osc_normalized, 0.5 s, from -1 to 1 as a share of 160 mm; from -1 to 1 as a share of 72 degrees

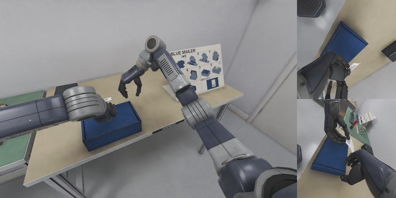R 594 -66 1013, 0 0 -100, 5 100 0, 36, tips 15 21 125, 21 72 125, 4 72 125, -12 73 122, -27 75 109. L 545 62 1031, 98 -8 -17, 17 3 98, 0, tips 16 -42 123, 21 -53 123, 4 -52 120, -13 -62 122, -28 -64 109. Base. Camera 118 -22 1363, 75 -20 -63, -26 -97 0

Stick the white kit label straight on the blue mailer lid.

[0.000, -0.005, 0.000, 0.000, 0.000, 0.000, 0.25, 0.000, 0.000, 0.000, 0.000, 0.000, 0.000, 0.000, 0.000, 0.000, 0.000, 0.000, 0.000, 0.000, 0.000, 0.000, -0.203, -0.226, -0.096, -0.002, 0.023, 0.001, 1.00, 0.000, 0.000, 0.000, 0.000, 0.000, 0.000, 0.000, 0.000, 0.000, 0.000, 0.000, 0.000, 0.000, 0.000, 0.000, 0.000, 0.000, 0.000]
